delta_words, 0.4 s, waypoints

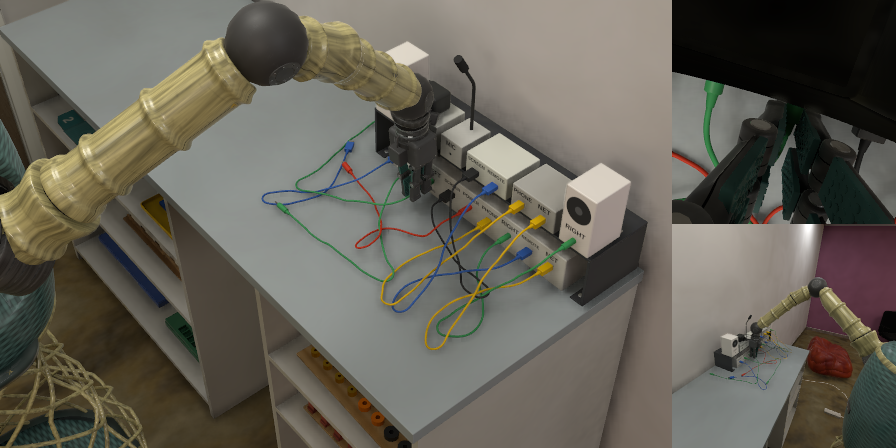R 102 1298 1484, 7 100 6, 62 0 -78, 10. Base. Camera 2202, -3 68 73, 100 4 0

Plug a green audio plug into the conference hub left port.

R right 9 up 2 away 7 tipright 1 close 10 B500500500
